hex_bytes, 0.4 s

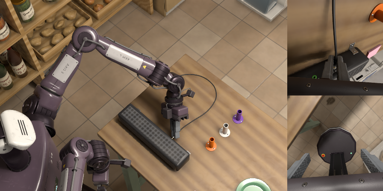R -234 1542 572, 0 100 0, 0 0 -100, 110. L 11 1663 784, 1 74 -67, 60 -54 -59, 7. Camera 1697, -6 86 50, 100 7 0

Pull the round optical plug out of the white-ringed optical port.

8067F78018008007FF00088E86777684791C8FAFFF
